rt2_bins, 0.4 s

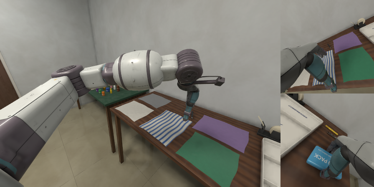R 716 -762 823, -1 1 -100, 97 -23 -1, 75, tips 22 7 153, 30 101 155, 6 102 154. L 740 84 1084, 0 0 -100, -100 0 0, 119, tips 21 14 152, 30 -130 154, 6 -130 154. Base. Head 32 23. Camera 233 48 1362, 78 48 -39, 52 -85 0

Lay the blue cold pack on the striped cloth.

0 127 131 169 128 128 128 127 128 128 128 128 128 128 128 128 128 128 128 128 128 128 128 0 128 128 128 128 128 128 128 128 128 128 128 128 128 128
